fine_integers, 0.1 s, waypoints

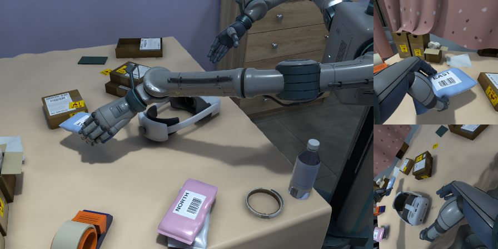R 486 -117 149, 13 93 -34, 77 -31 -55, 93, tips 15 -10 122, 21 103 119, 4 105 123, -13 105 119, -28 101 98. L 836 295 87, 58 -27 -77, -55 -82 -13, 69, tips 17 -6 122, 20 -88 123, 3 -90 123, -12 -87 120, -28 -87 105. Camera 526 990 622, 6 -80 -59, -100 -8 0
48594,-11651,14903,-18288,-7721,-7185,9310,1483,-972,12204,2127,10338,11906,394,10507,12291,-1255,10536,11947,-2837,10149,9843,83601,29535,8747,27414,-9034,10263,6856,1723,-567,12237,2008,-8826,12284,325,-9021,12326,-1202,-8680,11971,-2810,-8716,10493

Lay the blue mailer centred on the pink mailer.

48617,-11628,14875,-18301,-7717,-7180,9310,1481,-970,12205,2128,10337,11907,393,10506,12291,-1256,10535,11947,-2837,10148,9843,78341,32944,10911,29465,-4748,10689,5382,1616,-2417,12067,2031,-8035,12353,396,-8399,12256,-1208,-8449,11978,-2728,-8489,10603
